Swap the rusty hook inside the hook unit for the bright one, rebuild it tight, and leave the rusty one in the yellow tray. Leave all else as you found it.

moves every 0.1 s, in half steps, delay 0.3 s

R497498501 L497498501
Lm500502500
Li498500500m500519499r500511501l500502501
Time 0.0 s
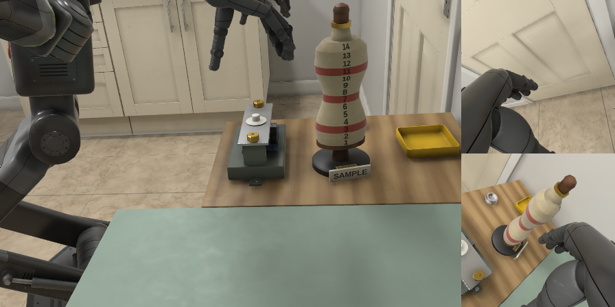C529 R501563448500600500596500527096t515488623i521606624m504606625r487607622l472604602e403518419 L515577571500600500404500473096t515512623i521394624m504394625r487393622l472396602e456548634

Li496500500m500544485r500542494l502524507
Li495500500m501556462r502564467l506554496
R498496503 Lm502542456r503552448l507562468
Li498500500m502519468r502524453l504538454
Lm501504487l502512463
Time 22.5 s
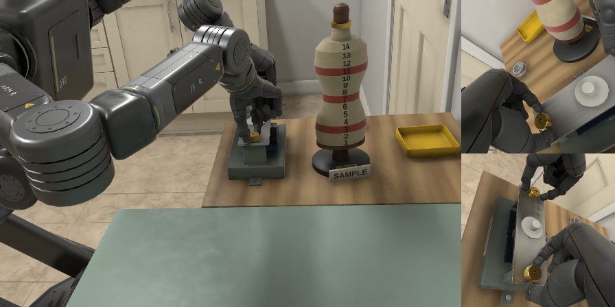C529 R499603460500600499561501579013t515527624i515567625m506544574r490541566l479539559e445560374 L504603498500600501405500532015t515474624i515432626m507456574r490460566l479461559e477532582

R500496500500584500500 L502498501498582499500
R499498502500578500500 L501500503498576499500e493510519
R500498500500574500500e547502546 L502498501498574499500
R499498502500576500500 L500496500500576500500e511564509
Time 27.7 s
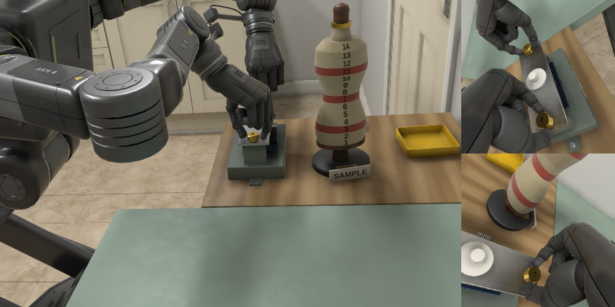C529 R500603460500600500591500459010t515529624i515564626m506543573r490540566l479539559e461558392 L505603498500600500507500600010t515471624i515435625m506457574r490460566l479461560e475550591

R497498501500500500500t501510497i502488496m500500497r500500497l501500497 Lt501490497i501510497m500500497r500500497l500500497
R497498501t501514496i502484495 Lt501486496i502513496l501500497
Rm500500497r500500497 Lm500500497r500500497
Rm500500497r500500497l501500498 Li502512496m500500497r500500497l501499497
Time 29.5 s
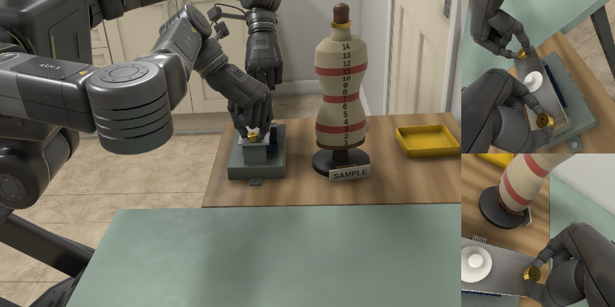C529 R500603460500600500592500461008t516530624i515562625m507545563r490542556l478541551e460556391 L505603498500600500505500600009t515470624i516438625m507455563r490459557l478459552e474548592

R497498501502420501500 L497498498500418500500
R497498501503418499500e452498452 L497498498500416500500e501458479
R496498500501414498500 L498498499500414500500
R497498498503410499500e464486471 L498496499500410500500
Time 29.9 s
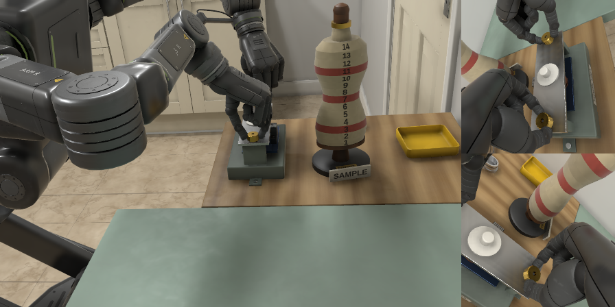C529 R500603460500600499599500510008t516530624i515562625m507545563r490543556l478541551e451556380 L505603498500600500457500590009t515470624i516438625m507455563r490458556l478458551e472539593

R498498499502406501500 L498498499500406500500
R498498499502406501500 L498498499500402500500
R498500499500404500500 L498498499500402500500e536492416
R498498499500402500500 L499498497500400500500
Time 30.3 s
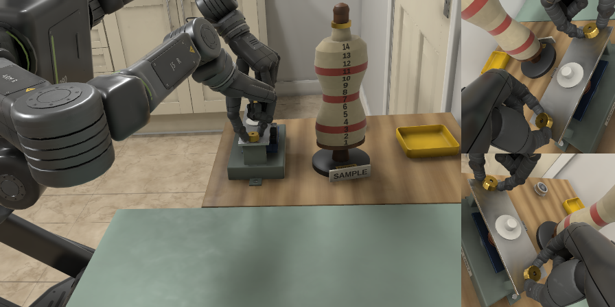C529 R500603460500600500579500562008t516531624i515563626m507545563r490543556l478541551e445554374 L505603498500600500416499554009t514470624i516438625m507455563r490458556l478458551e475535587

R498498499500398500500 L499498497501398498500e532492400
R498498499500392500500 L498498499503392499500
R498498499500386500500 L498496499502386501500e522502396
R498498499500384500500t499511497 L497498498501384503500e510480393
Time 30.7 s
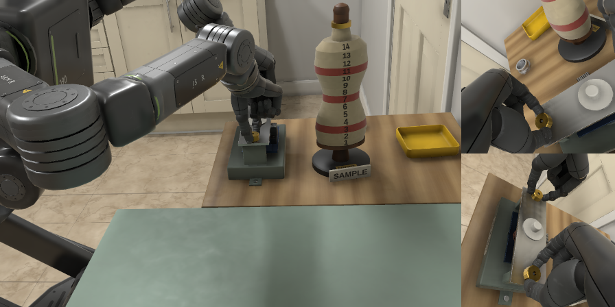C529 R500603460500600500528500596008t516531624i515563626m507545563r490543556l478541551e448558377 L505603498500600499400500494009t514470624i515438625m507455563r490458556l478458551e481534572

R498498499500392500500t500507498i502490497 L498498499502392501500t503491498i501507498r500499500e500466406
R497498498500424500500t500502500i501497500 L497496498502422501500t501498500i500502500r500499500
R497498498500460500500t500499500i500501500 L497496498502458501500t500501500i500499500r500501500
R498498499499492502500t500498500 L497498498502492501500t500502500i500499500r500501500
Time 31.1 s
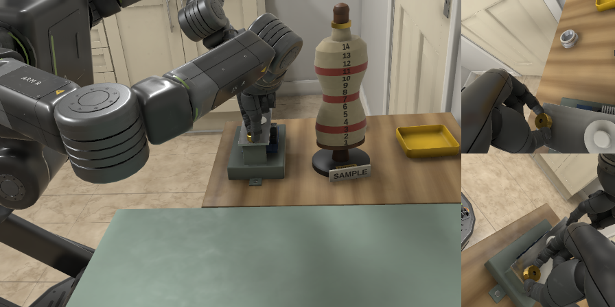C529 R500603460500600500458500591008t516531624i515563626m507545563r490543556l478541551e459561389 L505603498500600499429500430009t513470624i515437625m507455563r490458556l478458551e484531553

R497498501497520501500t500498500i499501499 L496498500500520500500t501502500
R497498501498560499500t500497500i500501500 L497498501499560502500e495486539
R497498501498594499500t500499500i500501500 L496498502499592502500
R497498501500612500500i500501500 L497498501500610500500e486480579
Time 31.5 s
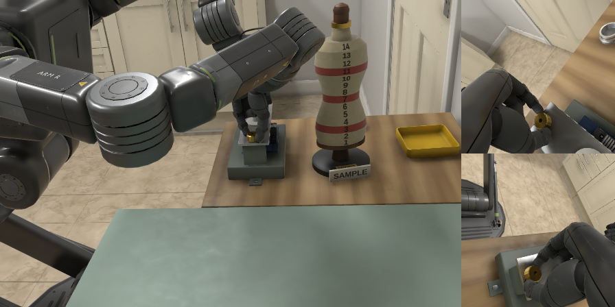C529 R500603460499600501437499578011t516529624i515565626m507545563r490543556l478541551e461561392 L505603498500600501448501415012t513471624i515434625m507455563r490458556l478458551e484530550

R499498502500614500500 L497498501500612500500
R499498502501608498500 L499498502500610500500i501501499
R499498502501604498500e467490473 L498498503500604500500e475508597
R499498502501600498500e471470475 L498498503500598500500
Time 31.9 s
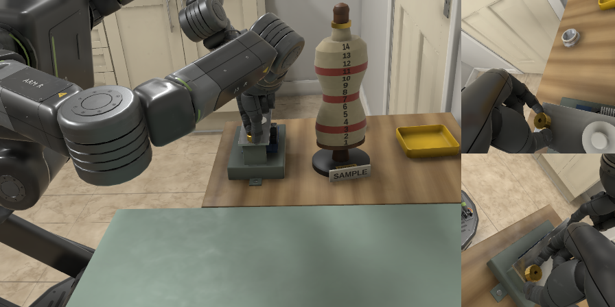C529 R500603459499600499491501600013t516528624i515567626m507545563r490543556l478541551e451560379 L505603498500600500410500457013t514472624i515435625m507455563r490458556l478458551e481527563

R498498503501598498500e483476485 L499498502500596500500
R496496502501594498500 L499498502498594499500
R499498502500592500500 L499500502497592501500e470504559
R500496500500590500500i500501500m500499503r500499502l500499501 L501500503499588502500
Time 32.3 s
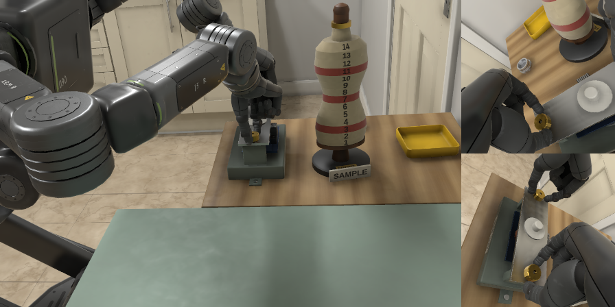C529 R500603459500600500555500584013t516528624i515567626m507545563r490543556l478541551e444555374 L504603498500600501403500523012t514472624i516436624m507455562r490458556l478458551e476528580

R500496500500584500500m500499504r500498502l500499502 L501498503500582500500
R499496502501578498500m500499504r500498503l501498502 L500496500498576499500t500501500i499499501m500501502r500500501l500501501
R499498502500572500500t500499501m500500505r500498503l501498503 L500496500498572499500e501538522
R499498502500574500500i500499500m500500505r500500506l501499505 L500496500498574499500e511578521
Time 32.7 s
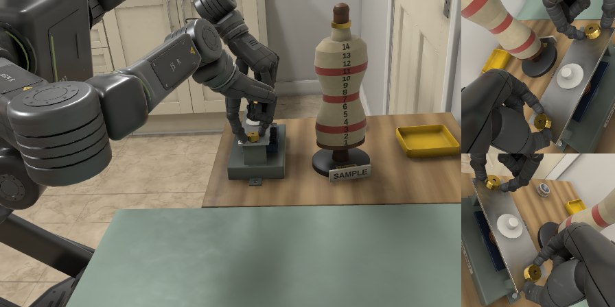C529 R500603459500600500592500539013t516528624i515567626m507544564r490542557l478541552e448555377 L504603498500600501432499574013t514473624i516436624m507455562r490458556l478458551e471528589

R499498502499578502500m500500505r500500505 L500498500500578500500r500500501e519606512
R499498502500582500500t499503500i500496500m500500505r500500505l500500505 L497500501500582500500t501497500i500502500m500501510r500501509l501502508e522604495
R499498502498564499500t500506500i501494500r500500503 L497498501500566500500t501494500i500505500
R498500499498542499500t500506500i501494500 L496498500498542499500t501499500
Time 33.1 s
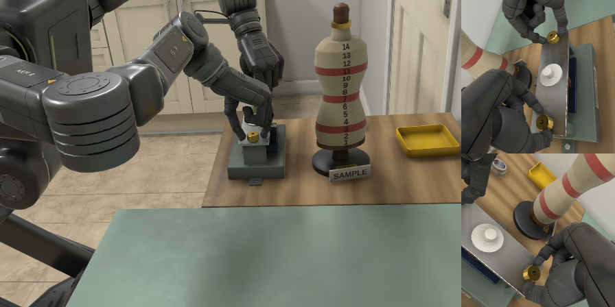C529 R500603459500600500600500492014t515527625i515568626m507543570r490540562l479539556e456555386 L505603498500600500473500596014t514474624i515434625m507456564r490458557l478459552e473540593

R497498498500512500500t500501500i500493500 L497498498500514500500t501501500i501505500
R497498498500490500500t500506498i500495498l501500499 L498498499500492500500t501495499i501504499
R498500499500460500500t501511496i501490496m500500497r500500497l501501498 L500498500501462498500t501488497i501508497m500500497r500500497l500499498e491472511
R498500499499436502500t502517495i503485495l501500497 L499498502501434498500t501489498i501506498l501500497
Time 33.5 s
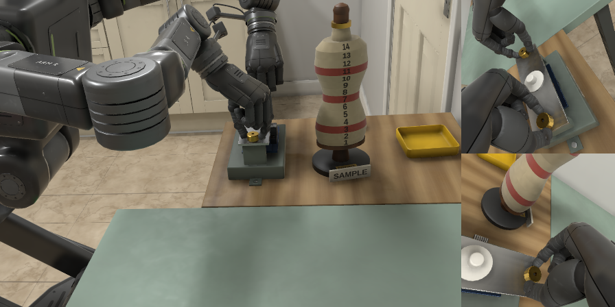C529 R500603460501600500590499456009t515529625i516564626m507543574r490540566l478539560e462555393 L505603498500600499510501599011t514472625i515437626m507457574r490459566l479461559e475549591

R498496499500420500500m500500497r500500497 L497498501500420500500t501493498i500505498m500500497l501500497
R498496499500418500500t501515496m500500497r500500497l501500497 L496496500500418500500m500500497r500500497l501500498
R498498499501420498500i502485495m500500497r500500497e449498445 L497498498500420500500t503492498i501507498m500500497l500500498e497478498
R498498499502418501500m500500497r500500497l501500498 L497498498500418500500t503490498i502509498m500500497r500500497l500500498e508514491
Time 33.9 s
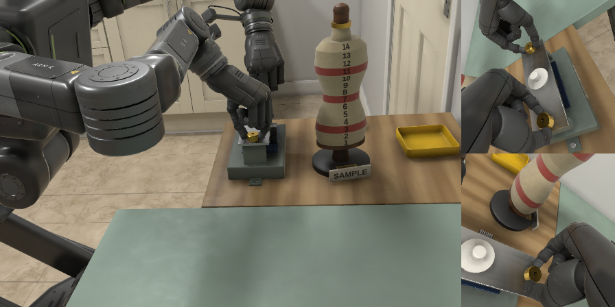C529 R500603460500600499598500482007t516531624i516563626m507543572r490540564l479539558e456555385 L505603498500600500483500599008t514470624i516437625m507457571r490459564l479461557e473543593

R498498499502410501500m500500497r500500497l500500498 L497498498500410500500t503489497i502511497m500500497r500500497l500500498e519536481
R498498499502404501500e463492468 L497496498498402499500t503487497i501512497m500500497l500499498
R498498499503404499500m500500497r500501497l500500498 L498496496498402499500t504486496i502513495m500500497r500499497l500499498
R498498499501406498500 L498496496500404500500m500500497l500499498
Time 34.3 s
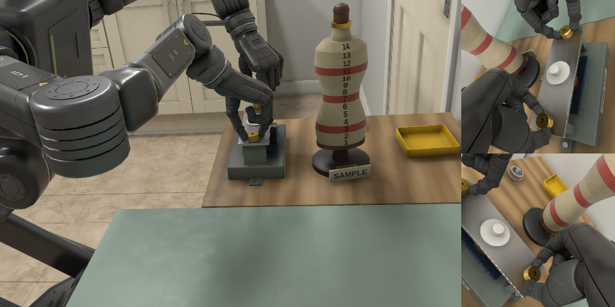C529 R500603460500600499594500535007t516531624i516563626m507544568r490540560l480539555e447555376 L505603498500600501436499577008t513470624i516437625m507457568r490460561l479461555e473543593

R498498499501406498500m500500497l500501498 L498498496500406500500i502513496m500499498
R498498499500404500500 L498498496500404500500t505486496m500499498r499499498l500499499e535482409
R498498499500398500500m500501498r499501499 L498496496502398501500
R498498499500392500500 L498496496502392501500e527476388
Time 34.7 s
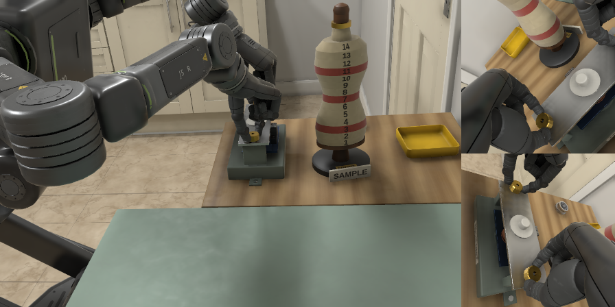C529 R500603460500600500556500583007t516531625i516563626m507544565r491541557l479539553e445555374 L505603499500600500403500524008t512470624i516438625m507456564r491459558l479460552e479543582

R498498499502386501500r499501499l500501500 L498498496502388501500e517456386
R497498501500384500500 L498498496503384499500e503428382
R497498501500394500500t500509497i502490497 L498496496503394499500t504491498i501508498r500499500e498446397
R497498501500424500500t500502499i500497499 L497496498502422501500t500498500i500502500r500499500
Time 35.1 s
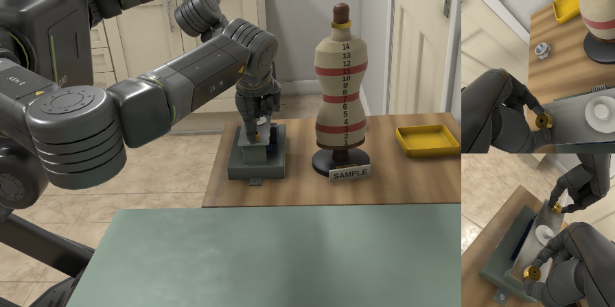C529 R500603460500600500494500600007t516531624i516563626m507545563r490542557l479540551e453559382 L505603498500600499408499460009t512470624i515438625m507455563r490458556l478459551e484539564

R497498501500456500500t500499500i500501500l500499500 L496498500501456503500t499501500i500499500r500501500
Rt501499500i500501500 L496498500501482503500t499502500r500501500
Rt500498500i500501500 L496498500t500503500i500499500
Rt500498500i500502500 Lt500503500i500499500
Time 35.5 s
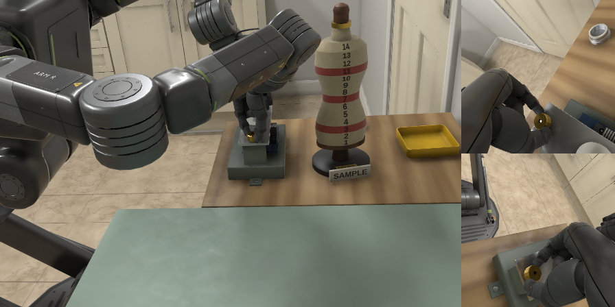C529 R500603460499600501438499579009t516531624i515564626m507545563r490542556l478541551e461560393 L505603498501600500447500415009t512470624i515436626m507455563r490457556l478459551e484532550

Rt500496500i500503500 Li500499499
Rt500497500
Ri500501500m500499505r500499504l501500503
Rm500498507l501499503
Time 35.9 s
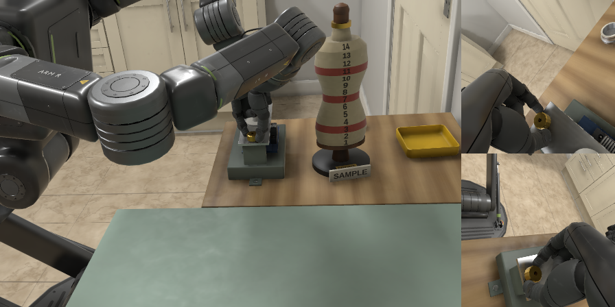C529 R500603460500600500435500576012t516528624i515566626m507545563r490542556l478540551e461560393 L505603498500600500451500413013t512473624i515434626m507455563r490459556l478459551e484532550

Rt499500500m500498508r500499507l501499506 L498498503
Rm499500503
Rm499500502r500500504
Ri500499499m500500502l500500502 Lt501500500m500501503r500501502l500501502
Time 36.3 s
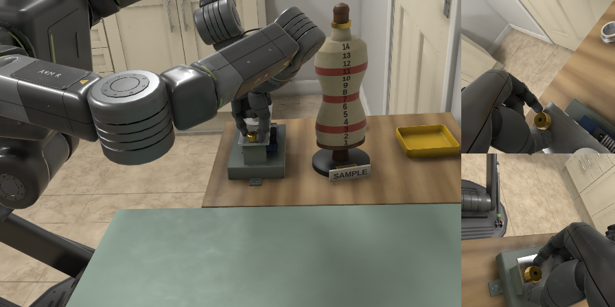C529 R500603460500600500435500576015t516526624i515568626m507543568r490541560l478539554e461560393 L505603498500600500451500413014t512473624i515433625m507455563r490459556l478459551e484533550

Rm500500502r500500502 Lt502500500m500501506r500501504
Rm500500502 Lt502500500i500499500m499500507l500502505
R497496501500504500500m500501502l501500501 L499498502500506500500t502500500m500500503r500500506l500500504
R497496501500514500500 L499498502500514500500m500500505r500500505l501500502
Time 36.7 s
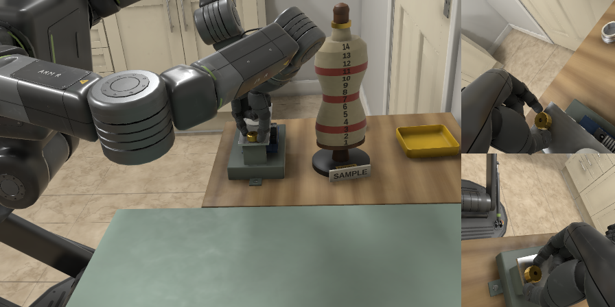C529 R500603460500600500435500576014t515526624i515568625m506542572r490541564l478539558e461560393 L505603498500600500451500413014t512473624i515433625m507456564r490459558l478459552e484533550

R498498499500544500500 L499498502498542499500m500501504r500500504l501500502e495486523
R499500502498578499500 L499498502498578499500r500500502
R497498501500604500500 L496498502500604500500m499500502r500500502l500500502
R496496502500614500500 L496496502500614500500r500500501l500500502e483486588
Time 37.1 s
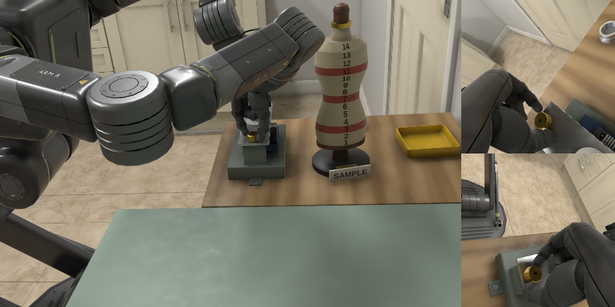C529 R500603460500600500439500579014t515526624i516567625m507543574r490541566l479539560e460560391 L505603498500600500446500416014t514473624i515432625m507457571r490460564l478460556e484532551

R497496501501612498500 L496498502500610500500m500499501
R499498502501606498500 L499498502498606499500e475500597
R499498502501602498500 L499498502500602500500
R498496503502598501500 L499496502498598499500e469510591
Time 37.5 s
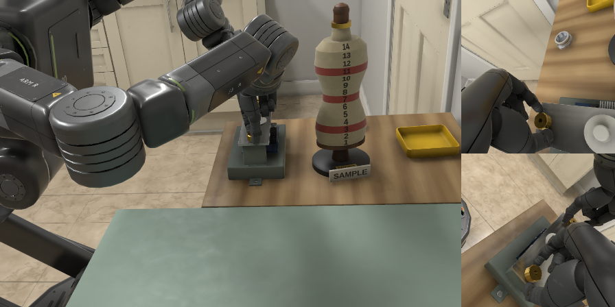C529 R500603459500600499500501600015t515526624i516567625m507543574r490541566l479539560e449559378 L505603498500600500406500466014t515473624i515432625m506457573r490460566l478460559e481529566

R498496503502596501500 L499498502500596500500
R499498502500594500500 L499498502498594499500e471510566
R501498503500592500500e522502518 L499498502499590502500e472496549
R499496502500588500500 L499498502499586502500
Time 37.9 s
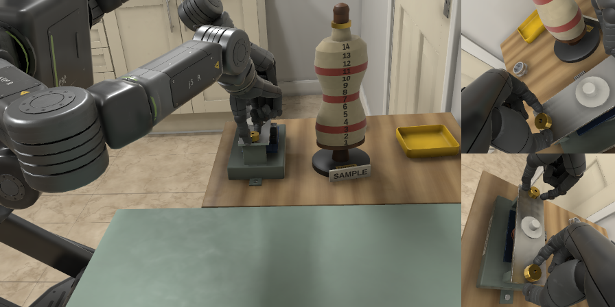C529 R499603459500600500561500579015t515526624i515568625m507543574r490541566l479539560e444555373 L504603498500600501405500531014t515473624i515432625m506457574r490460566l478461559e475530583

R500498500501582498500 L501498503500580500500
R500496500498576499500 L502498501498574499500
R500498500498574499500 L500498500498574499500e507558516
R499498502500578500500 L500498500498578499500e515596514
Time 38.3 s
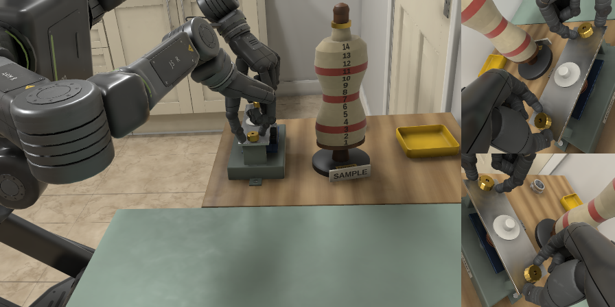C529 R499603460500600500594500533015t515526624i515568625m507543574r490541566l479539560e449555378 L504603498499600501437499578014t515473624i515432625m506457574r490460566l478461559e471530590

R499498502500582500500e553496563 L497498501500582500500e521612501
R499500502499574502500t500505500i500497500 L497498501500574500500t501496500i500503500
R500496500497552501500 L497496501498552499500
Rt500505500i500497500 Li500503500
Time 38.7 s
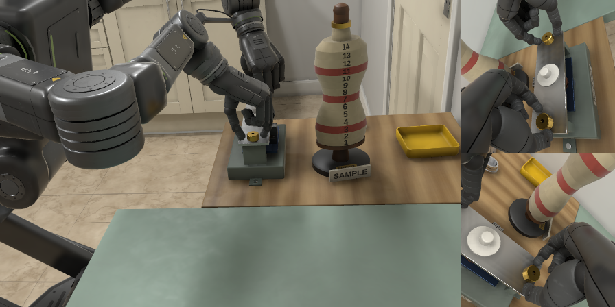C529 R500603459501600500599500484015t515526624i515568625m507543574r490541566l479539560e458555387 L505603498500600500481500598014t515473624i515432625m506457574r490460566l478461559e473545593

R496498500500498500500t500500499i500496501 L497498498500500500500t500502500i500503500
R497498498500472500500t501499499i500497500 L497498498502474501500i500503500
R498498499500444500500 L498500499502446501500i500504500e487464518
R498498499500424500500t500507499i500495498e454496438 L500498500501424498500i500502500
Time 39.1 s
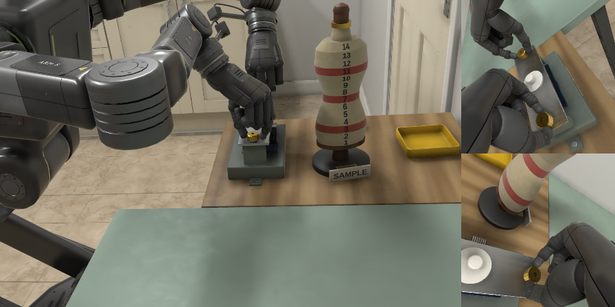C529 R500603460500600499590500456010t515529625i516565625m507543574r490541566l479539560e462555393 L505603499500600499510501599010t515471624i515435625m506457574r490460566l478461559e475550591

R497498501502418501500t500513498i501490497m500500497r500500497l500500498 L497498501501418498500t500495499i500504499
R496498500502418501500t501516496i502486495l501500497 L496496500498418499500t501490498i501509497m500500497r500500497l501500498
R497498501503420499500m500500497r500500497 L497498501500420500500t501486497i502513496e500458486
R498498499501416498500t500513496i502485495m500500497r500500497l501501497 L500498500500416500500m500500497r500500497l501500497
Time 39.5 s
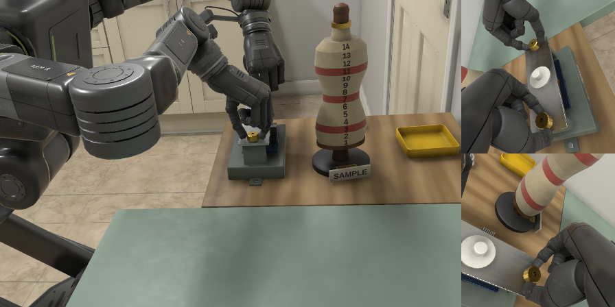C529 R500603460500600499600500491009t516529624i515563625m507543574r490541566l479539560e455555383 L505603498500600501475499597012t515473624i515436626m506457574r490460566l478461559e472542594

R497498501501412498500m500500497e462488467 L498496499500412500500t502488497i502513496m500500497r500500497
R497498501500410500500i502486496m500500497r500500497l500500498 L498498499498408499500m500500497r500500497l500500498
R497498501502408501500m500500497r500501497l500500498 L500496500498406499500m500500497r500500497l500500498
R498498499502408501500 L500498500498406499500m500500497r500500497l500500498e533490424
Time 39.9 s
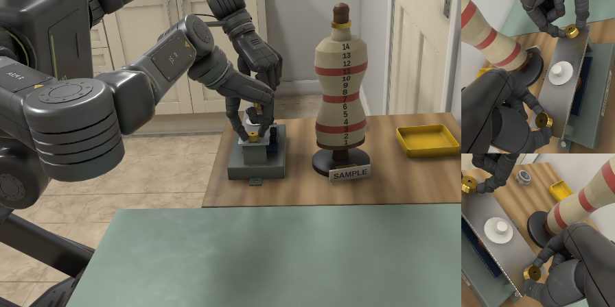C529 R500603459500600500590500543007t516531624i515563625m507544570r490541562l479539556e446555375 L505603498500600501430499571008t514470624i516438625m506456571r490460563l479460557e473536590

R498498499500404500500m500500497r500501497l500501498 L498496499500402500500
R497498501500402500500 L498496499500402500500m500500497r500499497l500499498
R497498501500396500500m500500497r500501498l500501498 L498498499500396500500e530498399
R497498501500390500500 L498498499500390500500t503487496m500500497l500499498
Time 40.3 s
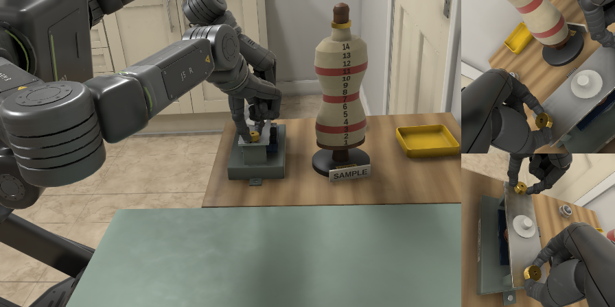C529 R500603460500600500551500586007t515531624i515564625m507544566r490541559l479540553e445555374 L505603498500600500402500519008t514470624i515438625m507456567r490460560l479460554e479534578

R497498501500386500500 L498498499502386501500e518496398
R497498501500384500500t500511497m500501499r500501499l500501500 L497498501501386503500i502511497m500499499r500499499e505472397
R497498501502404501500t500505499i501493498m500501500 L497496501502406501500t502494499i501506499e497464418
R497498501500436500500t501500500i500501500m500500501r500499500l500500501 L498496499500436500500t500501500i499500500m500500501r500500501l500500501
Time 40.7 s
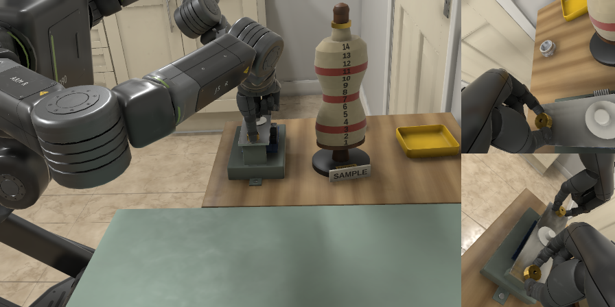C529 R500603460500600500486500599007t515532624i515564625m507544563r490542557l478541551e454560383 L505603498500600499412500453008t514470624i515438625m507456564r490459557l478459552e484534560

R497498501500476500500t500499500m500499501r500499501l500499500 L498498499500474500500i500499499r500501501
R497498501498502499500t500499500i500502500 L497498501499500502500t500502500i500499499
R497498501498538499500t500498500i500502500 L497498501499536502500t500502500i500499500
R497498501498574499500 L497498501499574502500e492484542
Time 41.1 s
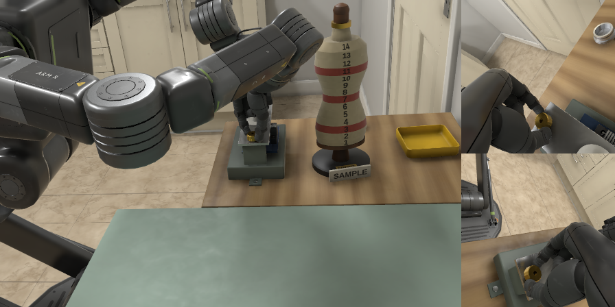C529 R500603460500600501436499577009t516530624i515565626m507544563r490542556l478541552e461560393 L505603498501600500449501414010t513471624i515436626m507456564r490459557l478459552e484530550

R497498501500604500500 L497498501500604500500
R497496501501614498500t500499500m500500504r500500502l500500502 L496496502500614500500
R499496502501612498500t500499500m500500506r500499504l501499503e442480438 L498498503500612500500e480494596
R499496502501606498500m500500506 L499498502500606500500m500500501
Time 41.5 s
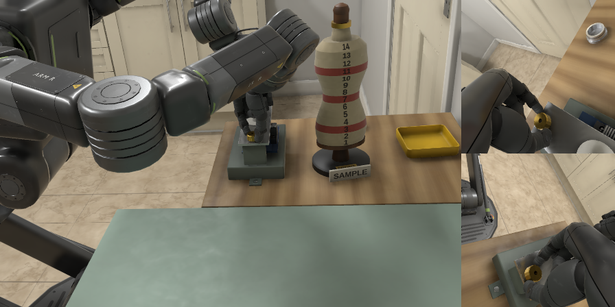C529 R500603459500600499462500593012t516528624i515567626m507544564r490542557l478541551e455560385 L505603498500600500426500433013t513473624i515434625m507456564r491459558l478459553e482528557

R499498502500600500500t500499500m500500502 L499498502498600499500e471504593
R499498502502596501500m499500502r500500502l500500502 L499498502498596499500t501500500i500499500m500501505r500500502l500500502
R498496503502594501500m499500502r500500502e491490492 L498498503498594499500m500500504r500500506l500500503
R498498503500592500500t500499500 L498500503500590500500i500499500m500500503l501502505
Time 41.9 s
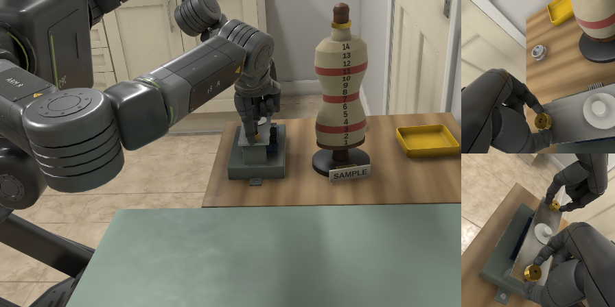C529 R500603459500600500532500595013t515528624i515568626m507543570r490541561l478540554e446556375 L505603498500600501400500498013t513473624i515434625m507456565r491459558l478459553e478527574

R499498502500592500500m500500502r500500502l500500502 L499500502500590500500m500500502r500501503l501501504e472498549
R502496501499588497500m500500502r500500502 L500496500500586500500t501501501m499500502r500500502l500500502
R500498500501582498500m500500502 L499496502500580500500r500500502l500500502
R500496500500576500500m500501502r500500502l501500502 L500496500497574501500m500500502
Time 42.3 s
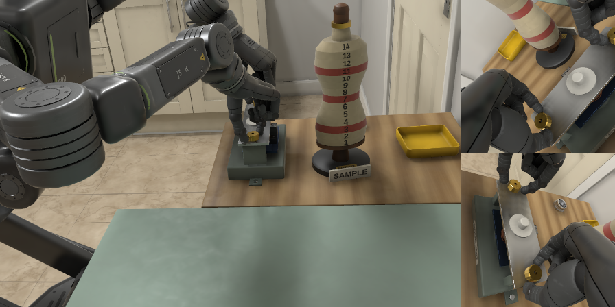C529 R499603460499600500580501560013t515527624i515568626m506543571r490541563l478540556e446555375 L504603498500600501417499555013t514473624i515433625m507456569r491460563l479460557e473529587

R499498502500572500500 L500498500498572499500m500500502r499500502e506550518
R499498502498576499500 L500498500498576499500m500500502e514590518
R499498502498580499500 L499498502500580500500m500500502e521612508
R497498501500576500500t500503500i500495500 L498500503500578500500t500494500i500504500m500499503
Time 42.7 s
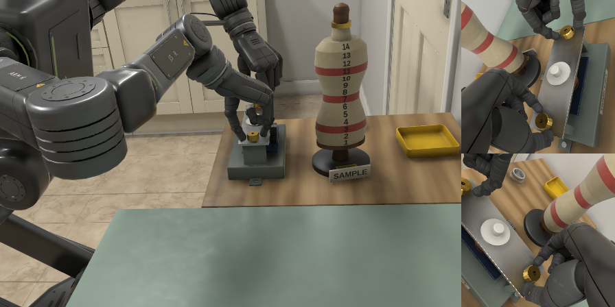C529 R500603459500600501599500512014t515527624i515568626m506543573r490541565l478539558e453555381 L505603498500600500454500589014t515474625i515433626m506457571r491460565l479461559e471532591

R497498501500558500500t500504500i500494500 L497498501498560499500t500493500i500505500
R497498498499534502500i501494500e520496532 L497496498498536499500i500505500
R497498498499516502500t500501500 L495498497500516500500t500498499i500502499
Rt501504499i501494498 L497498498t500492498i501507498m500500499r500500499
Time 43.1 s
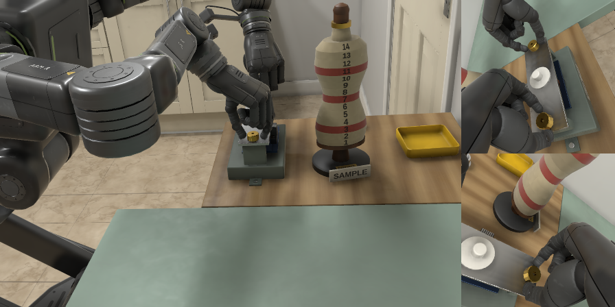C529 R500603460501600500593499464012t515528624i515565626m506544574r490541566l479539559e461555392 L505603499500600500502500600011t515472625i515434626m506457574r490460566l478461559e475548591

Rt501509497i501489496m500500497r500500498l500500498 Lt501486495i502512496m500500497r500500497l501500497
Rt501514496i502485495r500500497 Lt502483495i502514496
Rm500500497l501500497 Lm500500497r500500497
Rm500500497r500500497 Lm500500497r500500497l501500498
